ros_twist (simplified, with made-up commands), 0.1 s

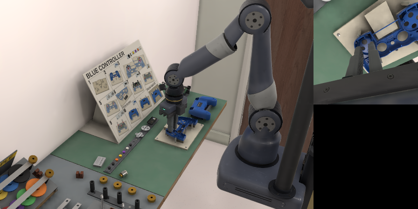R 382 76 53, -1 -1 -100, -27 -96 1, 12. Base. Camera -60 1180 858, 36 -78 -51, -90 -44 4

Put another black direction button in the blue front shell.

twist: {linear: {x: 0.092, y: 0.105, z: 0.074}, angular: {x: -0.08, y: -0.02, z: 0.61}}
gripper: {position: 0.017}
cmd_vel: {linear: {x: 0.000, y: 0.000}, angular: {z: 0.00}}
